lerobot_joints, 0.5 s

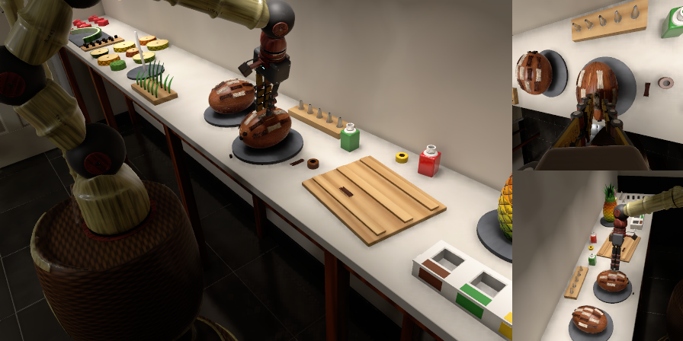R joints 5 -26 63 79 24 67 -26, 492 61 998, 0 38 -93, 18 -91 -37, 18. Torso joints 119. Base. Camera 40 -921 1510, 31 77 -55, 89 -44 -11
{"j1.pos": 5.4, "j2.pos": -25.6, "j3.pos": 62.8, "j4.pos": 79.4, "j5.pos": 24.0, "j6.pos": 67.1, "j7.pos": -26.3, "grip.pos": 14, "t1.pos": 119.3, "forward.pos": 0.0, "left.pos": 0.0, "turn_left.pos": 0.0}

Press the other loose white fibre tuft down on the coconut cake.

{"j1.pos": 4.7, "j2.pos": -26.8, "j3.pos": 64.0, "j4.pos": 80.8, "j5.pos": 25.1, "j6.pos": 63.5, "j7.pos": -25.6, "grip.pos": 14, "t1.pos": 119.2, "forward.pos": 0.0, "left.pos": 0.1, "turn_left.pos": 0.0}
